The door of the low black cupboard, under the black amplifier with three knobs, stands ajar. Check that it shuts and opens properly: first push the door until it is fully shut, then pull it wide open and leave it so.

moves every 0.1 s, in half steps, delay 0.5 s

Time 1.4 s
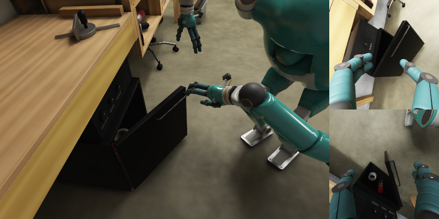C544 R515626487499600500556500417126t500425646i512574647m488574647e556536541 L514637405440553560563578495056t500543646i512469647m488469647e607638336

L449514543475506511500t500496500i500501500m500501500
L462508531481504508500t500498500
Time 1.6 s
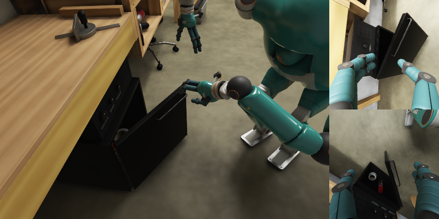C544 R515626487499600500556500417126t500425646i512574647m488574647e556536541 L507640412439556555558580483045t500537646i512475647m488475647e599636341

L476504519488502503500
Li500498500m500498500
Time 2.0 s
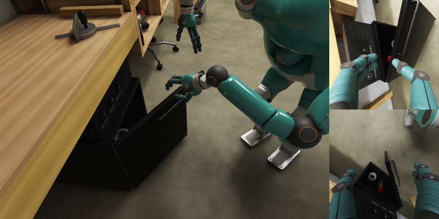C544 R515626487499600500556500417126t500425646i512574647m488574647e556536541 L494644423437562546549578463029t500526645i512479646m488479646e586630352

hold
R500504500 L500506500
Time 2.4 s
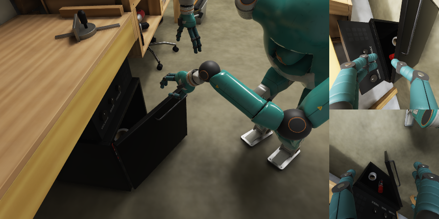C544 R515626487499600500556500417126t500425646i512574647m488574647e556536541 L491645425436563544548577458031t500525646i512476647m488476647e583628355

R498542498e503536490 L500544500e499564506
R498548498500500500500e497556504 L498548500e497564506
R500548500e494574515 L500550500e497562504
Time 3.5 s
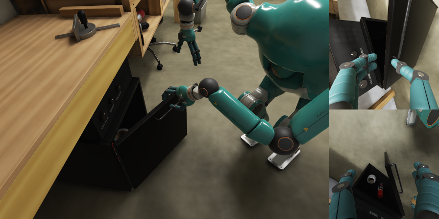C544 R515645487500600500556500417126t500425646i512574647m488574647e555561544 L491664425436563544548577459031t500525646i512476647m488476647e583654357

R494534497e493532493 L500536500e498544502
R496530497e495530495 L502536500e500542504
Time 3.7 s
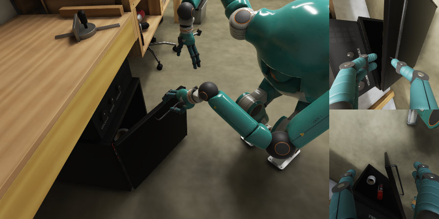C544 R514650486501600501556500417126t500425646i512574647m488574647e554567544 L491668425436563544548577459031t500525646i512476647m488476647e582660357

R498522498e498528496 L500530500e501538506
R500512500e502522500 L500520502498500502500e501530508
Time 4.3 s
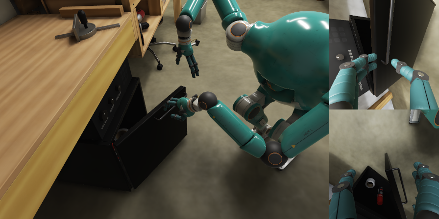C544 R513661485502600501556500417126t500425646i512574647m488574647e552578543 L491679425436563544548578459031t500525646i512476647m488476647e581674358

E707500
hold
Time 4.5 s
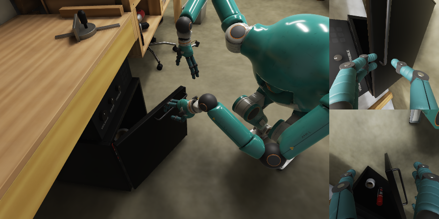C544 R513661485502600501556500417126t500425646i512574647m488574647e553580543 L491680425435563544547578458031t500525646i512476647m488476647e581676359

R500500500500500498500
hold
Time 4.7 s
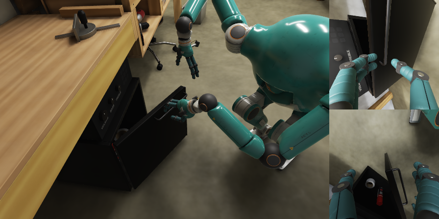C544 R513661485502600501556500417126t500425646i512574647m488574647e553580543 L491680425436563544547578459031t500525646i512476647m488476647e581676359

hold
hold
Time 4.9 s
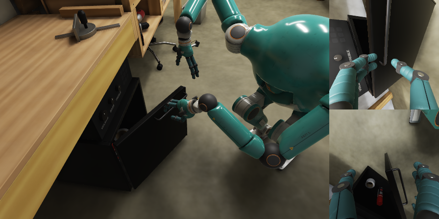C544 R513661485502600501556500417126t500425646i512574647m488574647e553580543 L491680425436563544547578459031t500525646i512476647m488476647e581676359

L479520510
L459538521
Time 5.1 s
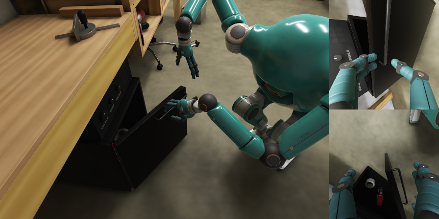C544 R513661485502600501556500417126t500425646i512574647m488574647e553580543 L491680425436563544548578459031t500525646i512476647m488476647e581676359

L460538523
L472530520t500495500i500504500m500504500
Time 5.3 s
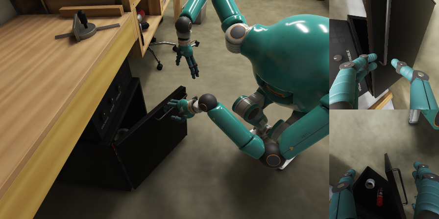C544 R513661485503600501556500417126t500425646i512574647m488574647e553580543 L491680425436563544548578459031t500525646i512476647m488476647e581676359

L482526516t500489500i500511500m500511500
L488520511t500491497i500506498m500506498
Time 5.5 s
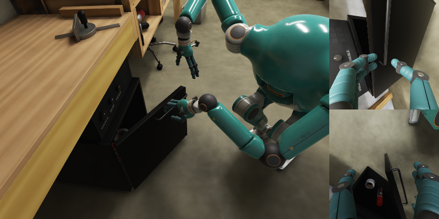C544 R513661485503600501556500417126t500425646i512574647m488574647e553580543 L487684427436563544548577459031t500525646i512476647m488476647e581676360

L489512509t500497500i500502500m500502500
L487508513t500498499i500501500m500501500
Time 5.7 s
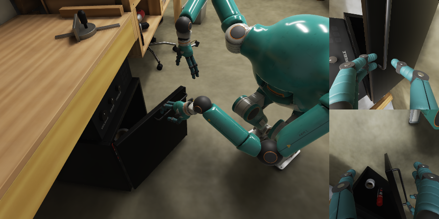C544 R513661485503600501556500417126t500425646i512574647m488574647e553580543 L484687429436563544548577459031t500525646i512476647m488476647e579675363

L482504516503498499500t500487495i500509497m500510497
L475500522507496500500t500475488i500519493m500520493
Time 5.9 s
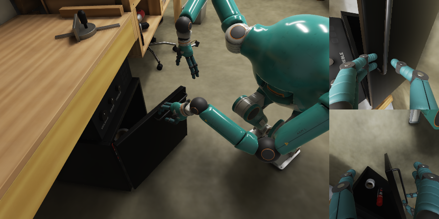C544 R513661485503600501556500417126t500425646i512574647m488574647e553580543 L482690431436563544548578459020t500519646i512482647m488482647e579675365

L465498530511492502500t500472483i500523489m500523489
L454498536514488505500t500481489i500516493m500516492
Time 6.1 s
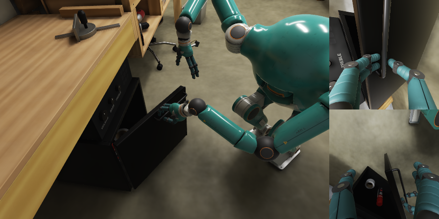C544 R513661485503600501556500417126t500425646i512574647m488574647e553580543 L480691432436563544548578459016t500516645i512483646m488483646e578674367

L441494544519486508500t500488494i500509497m500509496
L431492545521486512500t500494499i500503500m500504500
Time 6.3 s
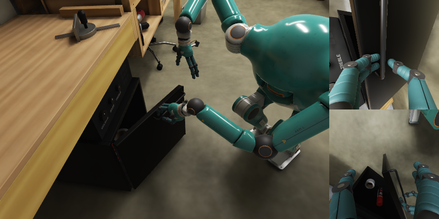C544 R513661485503600501556500417126t500425646i512574647m488574647e553580543 L479692433436563544548578459012t500514644i512485646m488484646e577674369

L432494539520486514500t500513507i500490505m500490505
L441494530514486515500t500515507
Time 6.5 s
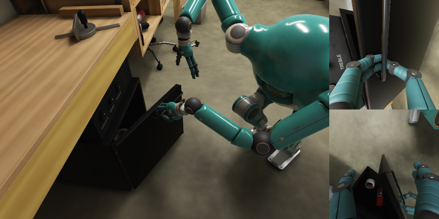C544 R513661485503600501556500417126t500425646i512574647m488574647e553580543 L475692436434561544549579464000t500502639i512496641m488496642e576672372

L453496519511490512500t500516506
L462502513508492510500t500507502m500496502
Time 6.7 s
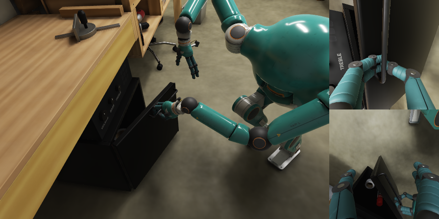C544 R513661485503600501556500417126t500425646i512574647m488574647e553580543 L469692441430556545548583472000t500502639i512497641m488497641e574670379

L472504510504492508500t500499500
L480502508503494507500
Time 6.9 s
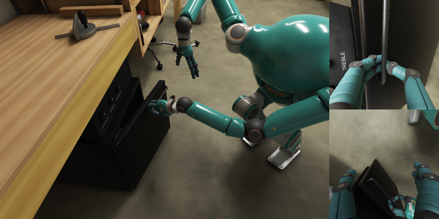C544 R513661485503600501556500417126t500425646i512574647m488574647e553580543 L459691446424547545544588483000t500507643i512494644m488494644e571666385

L486502503504496505500t500497499i500503499
L490500500i500501500
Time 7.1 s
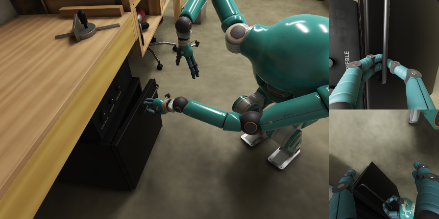C544 R513661485503600501556500417126t500425646i512574647m488574647e553580543 L454690448421542544541590488012t500517647i512488646m488488646e569661390

hold
L497502498m500497501
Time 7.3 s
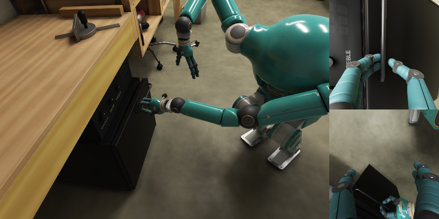C544 R513661485503600501556500417126t500425646i512574647m488574647e553580543 L452690449419539543539591490014t500517647i512485647m488487647e567656395

L498502499500500500500m500495502
L498502499
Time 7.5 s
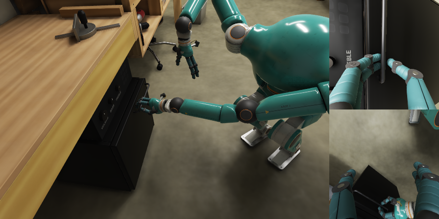C544 R513661485503600501556500417126t500425646i512574647m488574647e553580543 L450691450417537542537592492010t500515646i512487647m488488646e566653397

Lm500493503
hold
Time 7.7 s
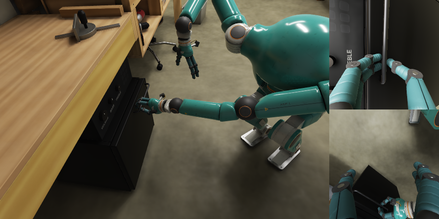C544 R513661485503600501556500417126t500425646i512574647m488574647e553580543 L450690450417537542537593492008t500514646i512487647m488491645e565652398

Lt500495500i500504500m500498503
L503502499i500505500m500500503
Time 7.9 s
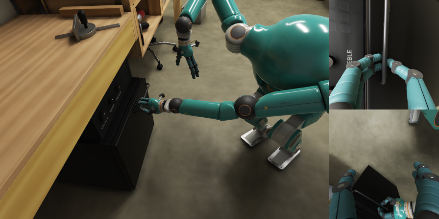C544 R513661485503600501556500417126t500425646i512574647m488574647e553580543 L450691450417536542537593492008t500514646i512487647m488491645e565651398

L507502497499502497500t500495500i500505500m500500502
L509500497498502496500t500494500i500506500m500502501
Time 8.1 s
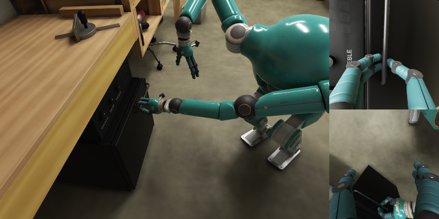C544 R513661485503600501556500417126t500425646i512574647m488574647e553580543 L449691450417536542537593492008t500514646i512487647m488492644e565650398

L513500495496504495500t500499500i500501500m500501500
L523500491496506492500t500492496i500506497m500506497
L532500488494506491500t500484490i500517491m500513493
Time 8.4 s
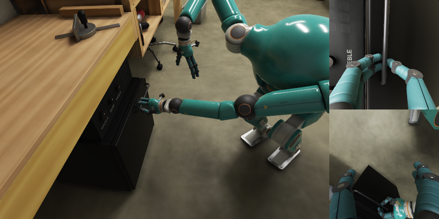C544 R513661485503600501556500417126t500425646i512574647m488574647e553580543 L450691450417536542537593492003t500511646i512489647m488492645e565651398

L548502482491510489500t500474483i500530483m500524487
L562502472486512485500t500473482i500533481m500527485
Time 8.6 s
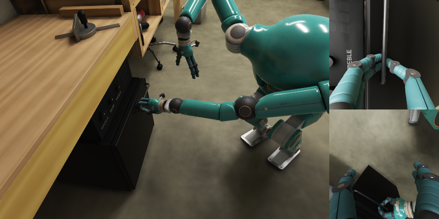C544 R513661485503600501556500417126t500425646i512574647m488574647e553580543 L450691450418537543537592492000t500509646i512491647m488492647e566654396

L572500462481516485500i500527484m500521488e526546430
R500500500 L579496455477518487500i500517491e524538422
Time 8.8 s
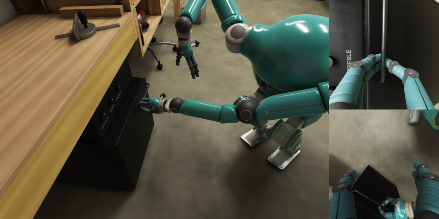C544 R513661485503600501556500417126t500425646i512574647m488574647e553580543 L452691449419540543539591490000t500508646i512488649m488493647e567657393

L580496446475520490500i500516491m500516491
L579496438475520495500
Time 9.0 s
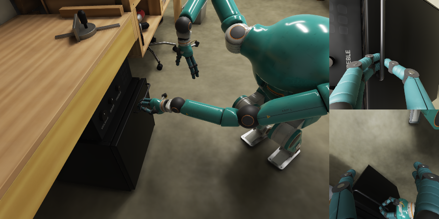C544 R513661485503600501556500417126t500425646i512574647m488574647e553580543 L455691448421544544542590486000t500506644i512487648m488492646e570663389

L573498431474518499500
L567498427476518503500m500517490
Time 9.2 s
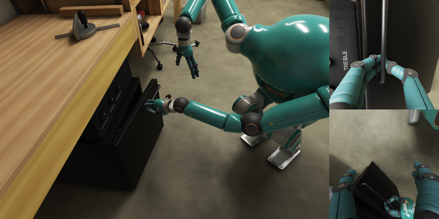C544 R513661485503600501556500417126t500425646i512574647m488574647e553580543 L465692443428553545547585476000t500501642i512500643m488500643e573668382

L561500421477520506500t500480487i500515492m500515492
L555500416480522508500t500485491i500511494m500511494
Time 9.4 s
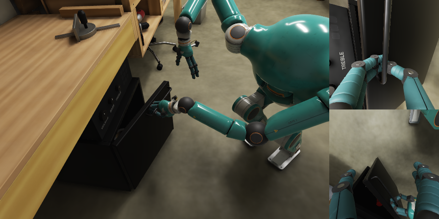C544 R513661485503600501556500417126t500425646i512574647m488574647e553580543 L474692437433559544548580465000t500501642i512499644m488500643e575672373

L546502411482522512500t500490495i500506497m500507497
L541502404485522514500t500493497i500505498m500505498
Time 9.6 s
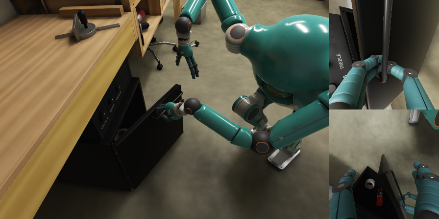C544 R513661485503600501556500417126t500425646i512574647m488574647e553580543 L482692430436564543546576455000t500501642i512499644m488500644e579675365

L532502403490524515500t500491496i500506497m500507497
L524502400494524515500t500487493i500510495m500511494
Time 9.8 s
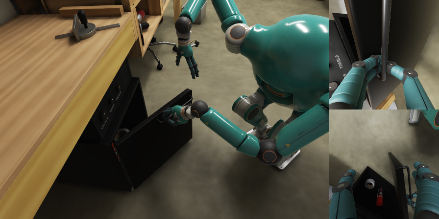C544 R513661485503600501556500417126t500425646i512574647m488574647e553580543 L489692421437566542540573445000t500501642i512499644m488500644e583676356

L514502398497526515500t500490494i500507496m500509495
L506502395497526515500t500488493i500510495m500512494
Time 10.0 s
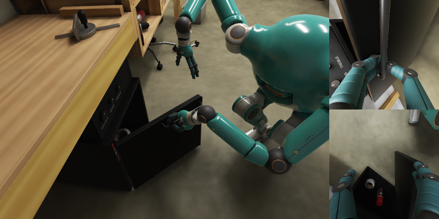C544 R513661485503600501556500417126t500425646i512574647m488574647e553580543 L494692411438566542532571437000t500501642i512499644m488499644e588677346

L499502395499526516500t500485491i500511494m500514492
L492502395503526514500t500484490i500512493m500516491
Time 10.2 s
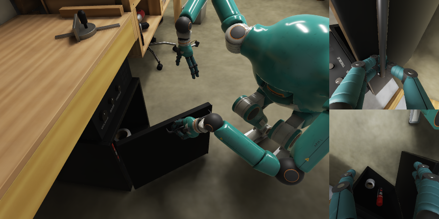C544 R513661485503600501556500417126t500425646i512574647m488574647e553580543 L498693401438564545521569431000t500502643i512498645m488497645e595676336

L484500402505524513500t500492494i500506496m500510494
L479500413507522512500t500506500i500494500m500498498
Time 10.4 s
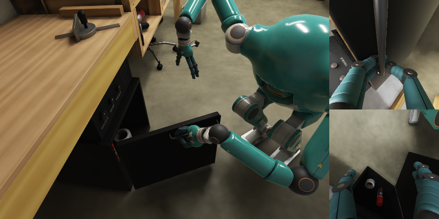C544 R513661485503600501556500417126t500425646i512574647m488574647e553580543 L500693390439561551510570429000t500501643i512498644m488496646e600673328

L480498430507518507500t500516503i500485503m500490500
L480496448507514505500t500516504i500483504m500491500
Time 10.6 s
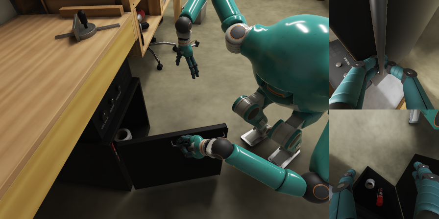C544 R513661485503600501556500417126t500425646i512574647m488574647e553580543 L500693379441558557499569428000t500501642i512499644m488496646e604669322

L486496464504508505500t500513503i500481504m500492500
L489496473502504504500i500482503
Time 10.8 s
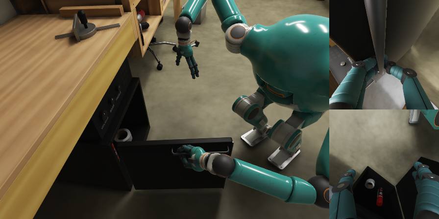C544 R513661485503600501556500417126t500425646i512574647m488574647e553580543 L499693371444555562491570429000t500500642i512500644m488495646e604667320

L495500487502502501500i500485502m500500498
Lt500500501m500504498
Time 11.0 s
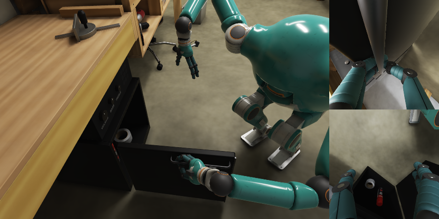C544 R513661485503600501556500417126t500425646i512574647m488574647e553580543 L497694362448552568483572433000t500503642i512499643m488491647e600666321

Lm500506498
Lt500499500i500495501m500508497
